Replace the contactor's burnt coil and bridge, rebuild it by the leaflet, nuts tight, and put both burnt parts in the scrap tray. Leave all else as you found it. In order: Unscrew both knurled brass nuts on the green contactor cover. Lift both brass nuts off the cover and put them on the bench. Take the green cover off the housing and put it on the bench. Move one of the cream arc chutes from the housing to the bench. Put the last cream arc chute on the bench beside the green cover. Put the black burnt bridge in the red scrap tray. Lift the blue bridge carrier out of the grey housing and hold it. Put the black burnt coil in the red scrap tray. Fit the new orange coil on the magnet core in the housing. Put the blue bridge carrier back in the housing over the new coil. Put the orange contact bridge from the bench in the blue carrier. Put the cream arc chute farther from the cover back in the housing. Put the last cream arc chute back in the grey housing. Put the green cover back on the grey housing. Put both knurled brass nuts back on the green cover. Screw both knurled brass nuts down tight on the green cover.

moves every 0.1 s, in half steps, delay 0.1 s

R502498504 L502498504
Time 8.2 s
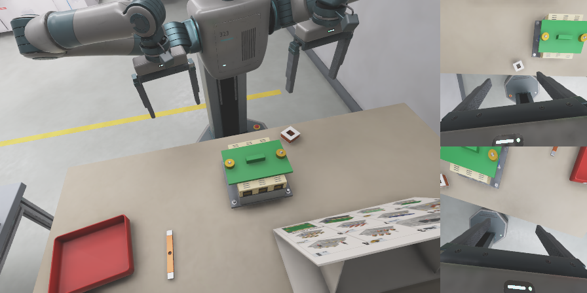C550 R454617385500600500405500467128e373564406 L554608391500600500406500467128e622555441

R501496502 L502496504
R501488502e503490496 L502490504e499494498
R501478502e503480496 L501478502e499482498
R502466504e503466496 L501466502e499470498
R502456504e503458496 L502456504e499460498
R502446504e504450498 L502448504e499454498
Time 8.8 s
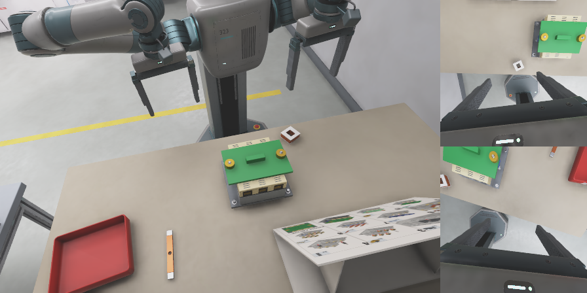C550 R454614385500600500405500467128e374561406 L554605391500600500406500467128e621552441

R502436504e504446498 L502438504e497450499
R502440504e504448498 L501440502e496450497
R502446504e503450496 L499446503e498452496
R501446502e503450496 L499448503e498452496
R501448502e501450497 L502450504e501452497
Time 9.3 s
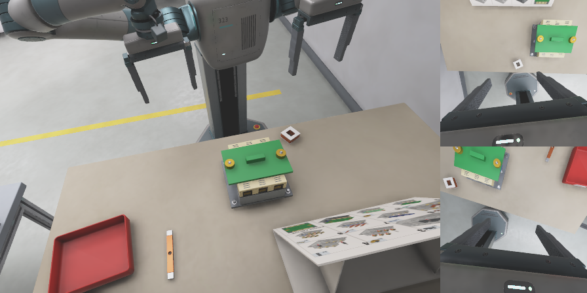C550 R455602385500600500406500467128e374550406 L554593391500600500406500467128e621541441

R502448504e502448499 L502448504e501452497
R500448504e502448499 L502446504e499452498
R502448504e504450498 L502448504e499452498
R502450504e503452496 L502450504e499454498
R502450504e503452496 L501452502e501456497
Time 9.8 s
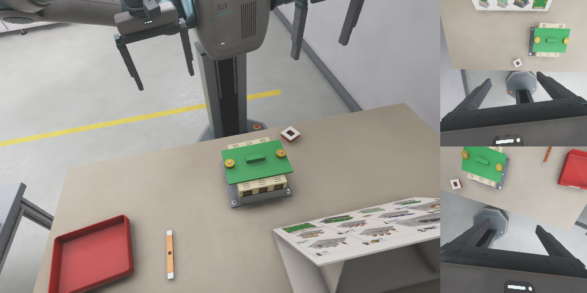C550 R454590385500600500405500467128e374538406 L554582391500600500406500467128e621529441

R501448502e503452496 L501450502e500454496
R501446502e503450496 L500446504e499452498
R502448504e503450496 L500448504e499452498
R500450504e503450496 L500450504e501454497
R502446504e503448496 L502448504e501452497
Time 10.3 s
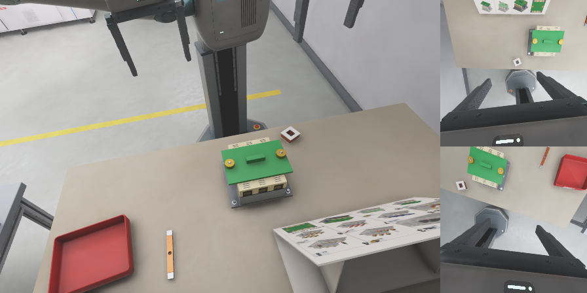C550 R454579385500600500405500467128e374527406 L554571391500600500406500467128e621518441

R502446504e503448496 L502448504e499450498
R502448504e504448498 L502448504e499452498
R502448504e504450498 L502448504e499452498
R502448504e503450496 L502448504e499454498
R502450504e503452496 L502450504e500454496
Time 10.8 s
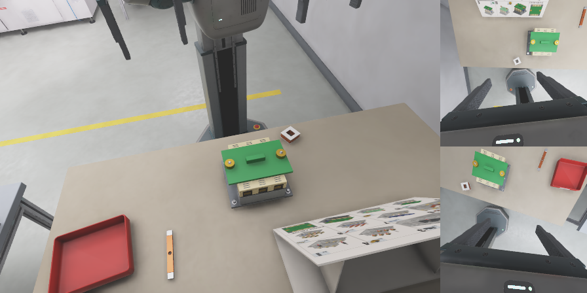C550 R454568385500600500406500467128e374516406 L554560391500600500406500467128e621507441

R502448504e503450496 L502448504e500452496
R501450502e501448497 L501450502e501452497
R501454502e501450497 L501454502e501454497
R500464504e501458497 L502466504e503462496
R500474504e503472496 L502476504e501476497
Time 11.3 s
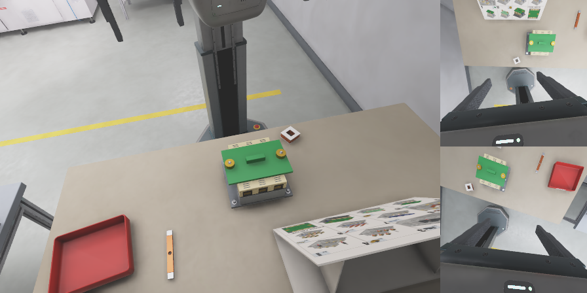C550 R454557385500600500406500467128e374505406 L554549391500600500406500467128e621496441

R502486504 L502488504
hold
hold
B501500500
B508498500
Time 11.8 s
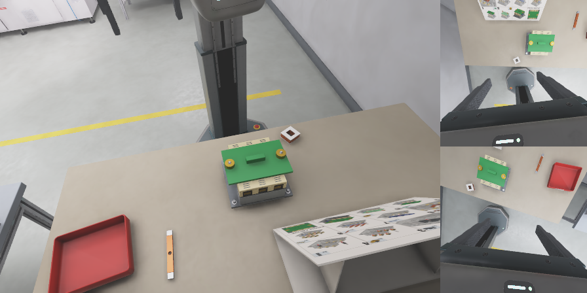C550 R454555385500600500406500467128e373501406 L554546391500600500406500467128e621493441

B519496500
B530494500
B538492501
B544491501
B544491500
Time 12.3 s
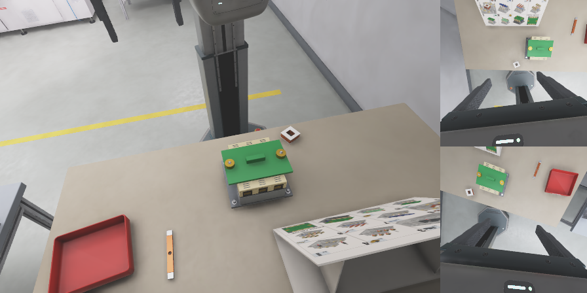C550 R456554373500600500406500467128e376501393 L556546379500600500406500467128e623493429

B540492500
B533494501
B523496500
B510498500
hold
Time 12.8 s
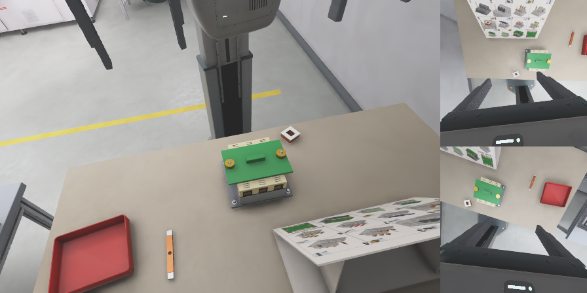C550 R459555352500600501406500467128e378501374 L559546358500600500406500467128e626492409

hold
hold
hold
hold
hold
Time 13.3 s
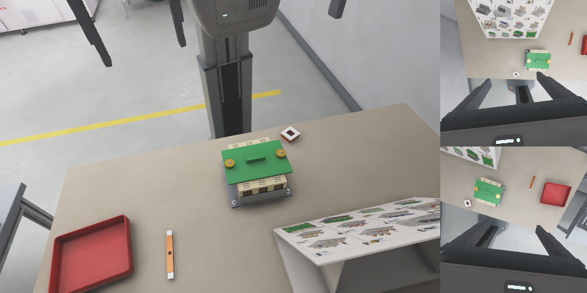C550 R459554353500600500406500467128e378501373 L559546359500600500406500467128e626493409

hold
hold
R510518506498520501460
R521544500498542501460 L502498504
R530568498498562501460
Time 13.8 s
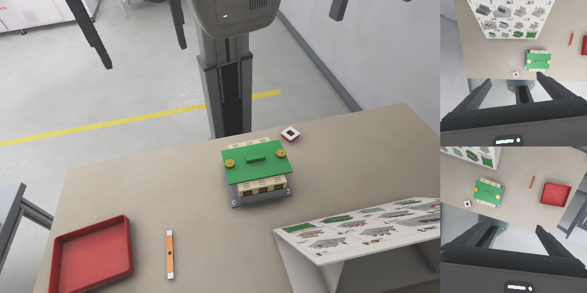C550 R460555352500600500405500470120e378501373 L559546358500600500406500467128e626492409

R535580497500572500460e524500476 L502506499500502500460
R536584499499578498461e525500475 L494524501500508500460
R537584501499578498500e531498472 L483550502500518500460
R537582501499580498500e535500468 L473580501498528501460
R536584499499580498500e538504464 L465604498498536501460
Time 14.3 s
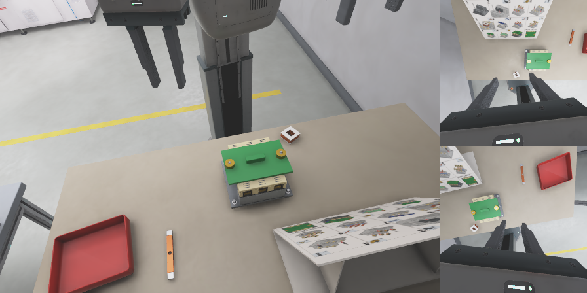C550 R467573351499600500403500523044e384501367 L558550358500600500404500471088e626495407

R538586498499580498500e543506461 L462618497500540500465
R538586498499580498500e546512458 L461624498500542500500
R536584499499580498500e545532452 L459624499500544500500
R537584501499580498500e544540450 L459624499498544501500
R537584501499580498500e549538451 L459624499498544501500
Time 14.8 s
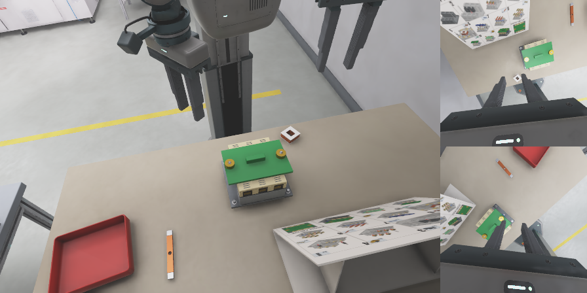C550 R475592350499600500434500575044e393503359 L549576357500600500400500501045e624509397

R537584501499580498500e553534454 L458624497498544501500
R538584498499580498500e547554452 L458624497498542501500
R538584498499580498500e545562453 L458624497500542500500
R538586498499580498500e549560456 L459624499500542500500
R536584499499580498500e554550460 L458624497498544501500
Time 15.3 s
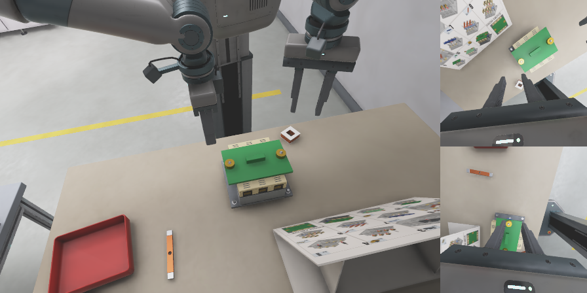C550 R483611349500600500490500599044e404513348 L540604356500600500406500534045e617526388

R537584501497580499500 L461620498498542501500
R537582501497578499500 L465610498498538501500
R532570501499566498500 L470590500498532501500
R525554500499552498500 L478566501498524501500
R514530501499532498500 L488536502
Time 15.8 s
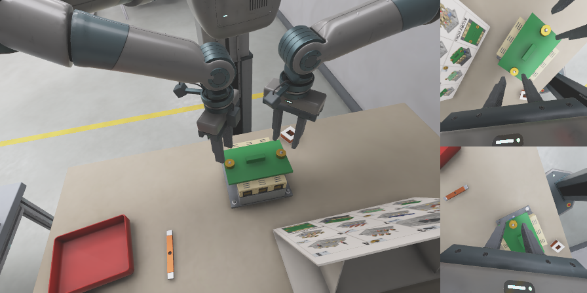C550 R490630348500600500547500588044e415524340 L531630354500600500421500561045e609543382

hold
hold
R502498504
hold
hold
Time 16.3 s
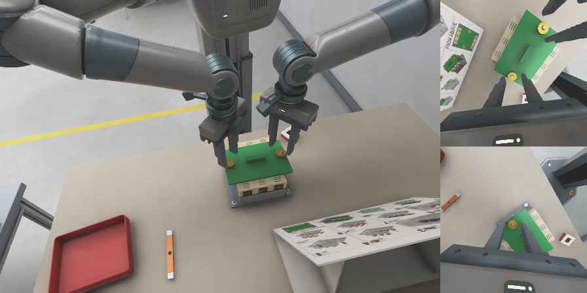C550 R492634348500600500559500581044e417528339 L530634354500600500424500565045e608546381

hold
hold
R502496504 L502496504
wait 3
R504502500 L502502499
R506508494 L503508496
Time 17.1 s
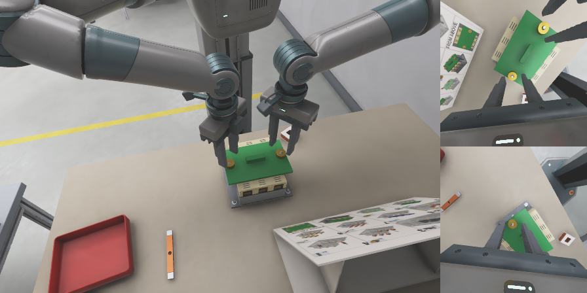C550 R492634348500600500559500581044e417528339 L530634354500600500424500565045e608546381

R506524494e517512493 L503520496
R504538498 L502530499
R501540502 L501532502
R502534504e506538494 L502526504
Re503530496 L502516504
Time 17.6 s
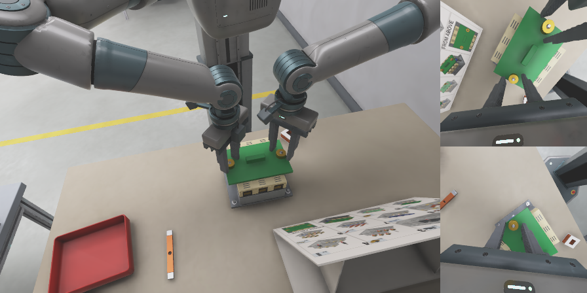C550 R493641347500600500559500581044e419531337 L530640353500600500424500565045e607549381

R501508502
L501500502
R501506502499500503472 L501498502500500500471
hold
hold
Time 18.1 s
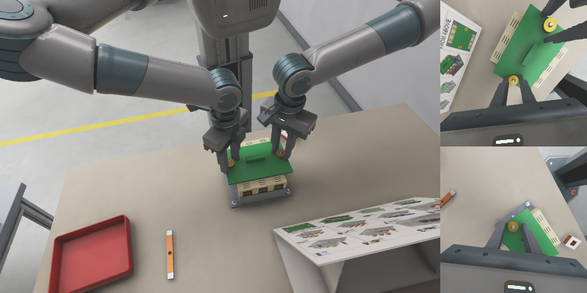C550 R493642347500600500559500581029e419534337 L530641353500600499424501565027e607551381

R500506504500500500500
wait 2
R500506504500454500500 L499498503501456502500
R500506504500408500500 L499498503501410502500
R500506504500376500500e512488498 L499498503500376500500e501510502
R500506504500368500500 L499498503500366500500
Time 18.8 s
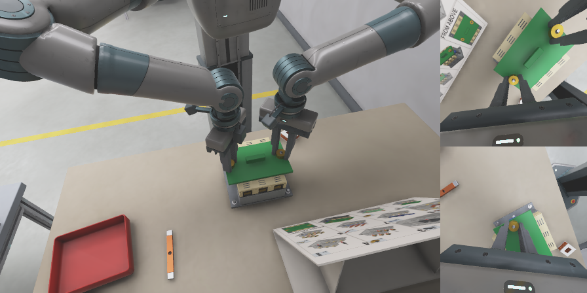C550 R493642347500600500538501592026e420533337 L530641353500600500412500547027e607552381

R500506504500366500500 L499498503500366500500
R501506502501364502500e519486497 L499498503500366500500
R501506502501364502500 L499498503498366501500
R501506502501364502500e523482497 L499498503498366501500
R501506502501364502500 L499498503498366501500
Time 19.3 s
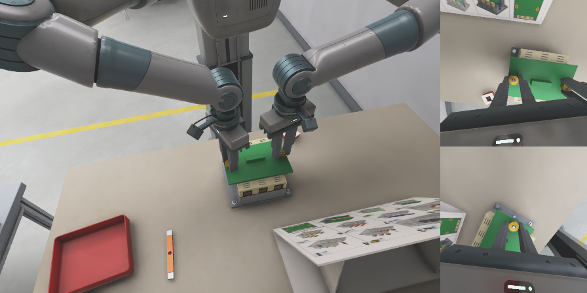C550 R493642347500600500442500581026e422529337 L530641353500600500414500448027e608555381

R501506502501364502500e523482497 L499498503501366502500
R501506502501364502500 L499498503499366503500
R503506501500364500500e521484498 L499498503499366503500
R503506501500364500500 L499498503499366503500
R503506501500366500500 L499498503498366501500
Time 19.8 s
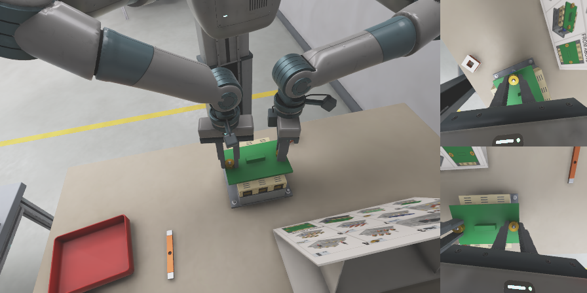C550 R493642347500600500400500491026e425524337 L530641353501600500500500400026e608559382

R503506501501368502500 L499498503498368501500e502518504
R503506501501368502500e503510496 L499498503498368501500
R504506500500368500500 L499498503498368501500
R505506502500372500500 L499498503498372501500
R505506502500406500500 L499498503498408501500
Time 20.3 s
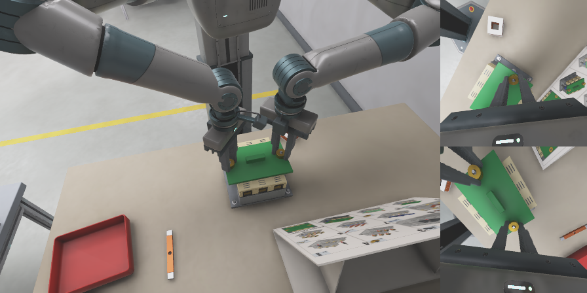C550 R492642347500600500455500411026e426523337 L530641353500600501585500448026e609563383

R505506502500450500500 L499498503498452501500
hold
hold
hold
R506506503499498498510 L499498503500500500510
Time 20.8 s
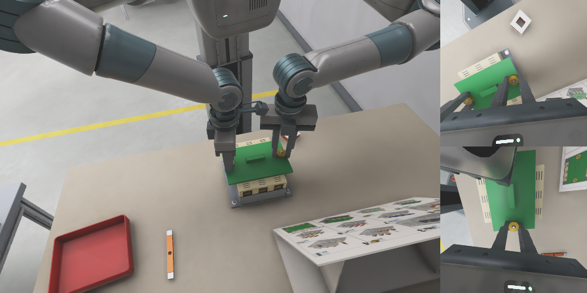C550 R492642347499600500494500400026e426522337 L530641353500600500599500486026e609566384

hold
hold
hold
hold
hold
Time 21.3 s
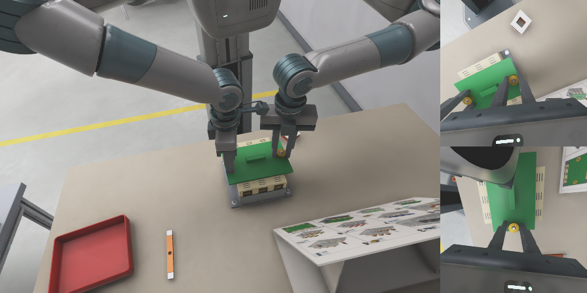C550 R493642347500600500495500400036e427522337 L530641353500600500599500487028e609566384

R501504502498506501500 L504498503500506500500
R501504502500542500500e474546498 L504498503500542500500
R501504502500586500500e450584499 L504500503500586500500
R501504502498620501500e448596500 L501500502500618500500
R496504502498632501500 L498500501500630500500
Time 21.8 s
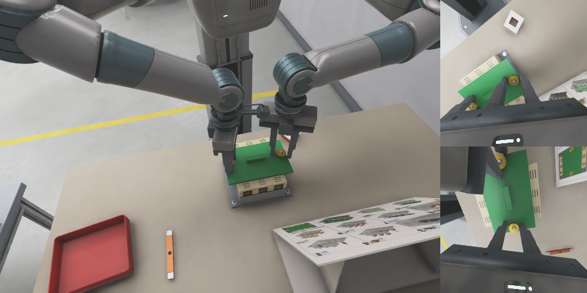C550 R493642347500600500474500404036e423528337 L530641354500600500594500465036e609564383

R497504499497636499500 L500498500500634500500
R502504499497636499500e489528501 L501498502500634500500
R504504498498636501500 L504500503500634500500
R503504501498636501500 L504498503501634502500
R504504498498636501500e496526500 L503498501501634502500
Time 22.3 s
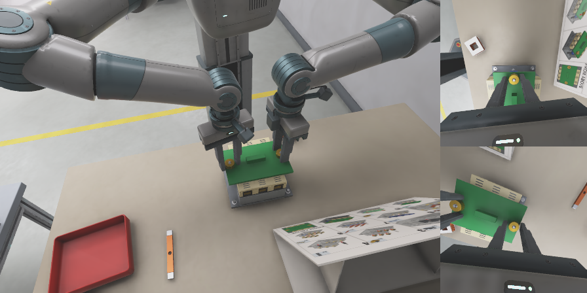C550 R493642348500600500404500472036e417539338 L530641353501600500519500402036e608560382

R501504497500636500500 L500498500500634500500
R498504496498636501500e494520501 L500498500500634500500
R496504497498636501500 L499498503500634500500
R497504499498634501500 L501500502500634500500
R499504503498634501500e500520500 L500500504500634500500
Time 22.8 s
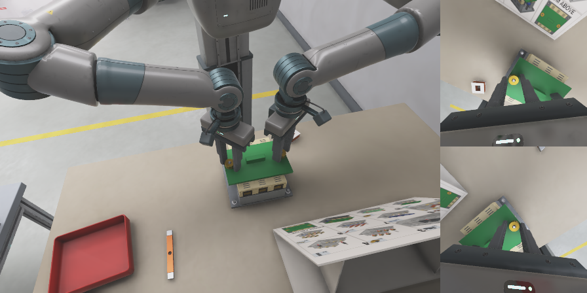C550 R493642347500600500427500568036e414543338 L530641353500600500426500433036e608555382

R500504504498636501500 L502498504500634500500
R502504504500636500500 L501498502500634500500e493480495
R504504503500636500500 L501498502500634500500
R503504501498630501500e498522501 L501498502500630500500
R501504502498594501500 L503498501500594500500
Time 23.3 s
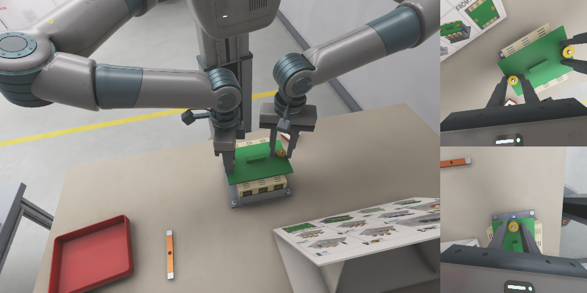C550 R493642347500600500521500598036e413548339 L530641353500600500404500529036e607552381

R499504503498550501500
L501500502500516500500
R502504499498504501480 L501500502500504500480
hold
hold
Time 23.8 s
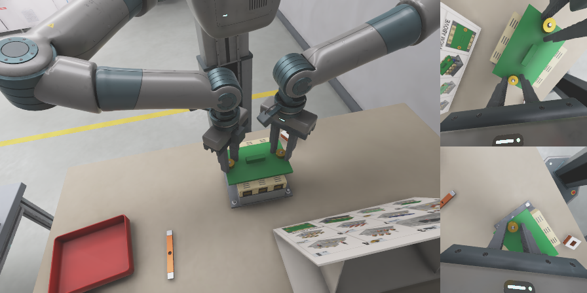C550 R493642347500600500559500581029e412549339 L530641353500600500425500566027e607550381

R501498502 L501498502
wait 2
R501498502500500500510
hold
R501498502500476500490 L501498502500476500500
R501498502498430501480 L501498502500432500500
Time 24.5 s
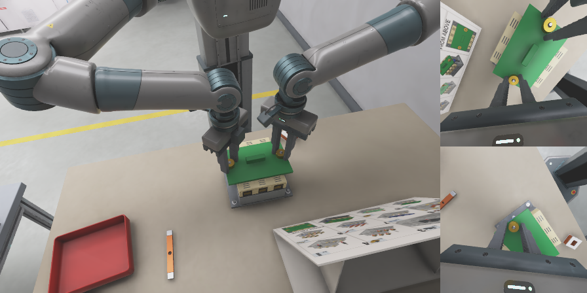C550 R492642347500600500559500581036e412549339 L530641353500600500424500565027e607550381

R501498502498392501500e512486496 L503498501500392500500
R503496501500372500500 L503498501500372500500
R503496501500368500500 L503498501500368500500
R502498499500366500500e513480495 L501498502500366500500
R502498499500366500500 L501498502500366500500
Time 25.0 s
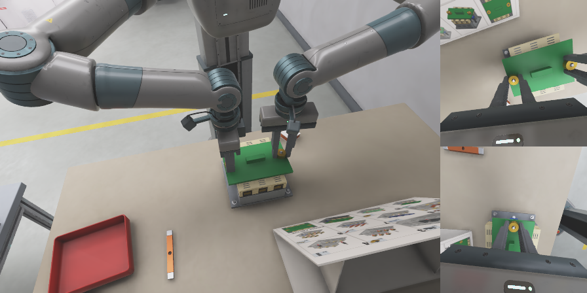C550 R492642347500600500479500598026e413547339 L530641353500600500401500487027e608552381

R502498499500366500500 L501498502500366500500
R502498499500366500500e512480496 L501498502500366500500e501514502
R502498499500366500500 L501498502500366500500
R503498501501366502500 L501498502500366500500
R503496501501366502500e513478495 L501498502500366500500
